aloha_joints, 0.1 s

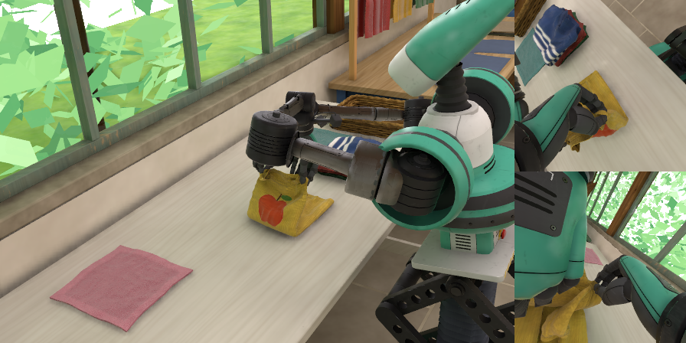R joints 61 44 -54 90 109 -46 -37, 565 -54 149, 5 50 -87, 46 76 46, 0, tips 17 46 121, 21 60 126, 3 55 125, -12 51 122, -27 54 109. L joints 110 14 -101 92 102 -74 -16, 434 -42 150, 6 50 -87, 1 87 50, 0, tips 16 -42 122, 22 -57 126, 4 -56 125, -13 -51 121, -27 -52 110. Torso joints 237. Base. Camera -250 1167 880, 51 -74 -45, -84 -54 -7
[1.924, 0.236, -1.764, 1.603, 1.772, -1.294, -0.277, 0.00, 0.016, -0.042, 0.122, 0.022, -0.057, 0.126, 0.004, -0.056, 0.125, -0.013, -0.051, 0.121, -0.027, -0.052, 0.110, 1.067, 0.768, -0.942, 1.574, 1.894, -0.806, -0.648, 0.00, 0.017, 0.046, 0.121, 0.021, 0.060, 0.126, 0.003, 0.055, 0.125, -0.012, 0.051, 0.122, -0.027, 0.054, 0.109, 0.237, 0.000, 0.000, 0.000]

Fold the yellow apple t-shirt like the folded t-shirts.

[1.912, 0.184, -1.777, 1.564, 1.759, -1.300, -0.266, 0.00, 0.019, -0.065, 0.111, 0.020, -0.039, 0.118, 0.005, -0.050, 0.122, -0.013, -0.051, 0.122, -0.027, -0.053, 0.110, 1.017, 0.776, -0.906, 1.559, 1.943, -0.809, -0.737, 0.00, 0.019, 0.065, 0.112, 0.020, 0.042, 0.119, 0.004, 0.049, 0.121, -0.012, 0.052, 0.122, -0.027, 0.055, 0.109, 0.237, 0.000, 0.000, 0.000]
